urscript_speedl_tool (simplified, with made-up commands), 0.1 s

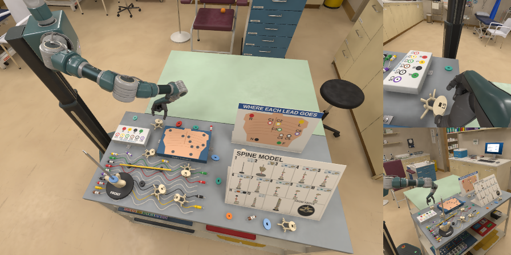R -240 902 732, -21 87 -45, -91 -1 41, 39, tips 15 9 125, 15 84 126, 6 43 74, -10 40 67, -21 39 60. Base. Camera 969, -4 82 58, 100 5 0

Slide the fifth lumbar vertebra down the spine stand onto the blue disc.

speedl(in_tool([-0.002, -0.001, 0.021, 0.00, 0.00, 0.00]), a=5)
rq_move(151)
set_thumb([0.000, 0.000, 0.000])
set_index([0.000, 0.000, 0.000])
set_middle([0.000, 0.000, 0.000])
set_ring([0.000, 0.000, 0.000])
set_little([0.000, 0.000, 0.000])
set_base([0.000, 0.000, 0.00])
